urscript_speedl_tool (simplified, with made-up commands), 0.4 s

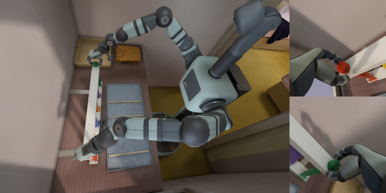R -187 671 615, 0 100 0, -100 0 -8, 41, tips 12 13 105, 20 66 105, 5 66 106, -8 34 55. L -130 669 93, 0 100 0, 92 0 40, 41, tips 12 -12 104, 20 -66 106, 5 -66 105, -8 -34 55. Base. Camera 1727, 16 84 51, 98 -19 0

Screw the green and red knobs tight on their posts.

right: speedl(in_tool([-0.005, 0.001, 0.001, 0.00, 0.01, -1.54]), a=5)
right: rq_move(124)
right: set_thumb([0.000, 0.000, 0.000])
right: set_index([0.000, 0.000, 0.000])
right: set_middle([0.000, 0.000, 0.000])
right: set_ring([0.000, 0.000, 0.000])
left: speedl(in_tool([0.003, 0.001, 0.001, 0.00, 0.00, -1.54]), a=5)
left: rq_move(124)
left: set_thumb([0.000, 0.000, 0.000])
left: set_index([0.000, 0.000, 0.000])
left: set_middle([0.000, 0.000, 0.000])
left: set_ring([0.000, 0.000, 0.000])
set_base([0.000, 0.000, 0.000])
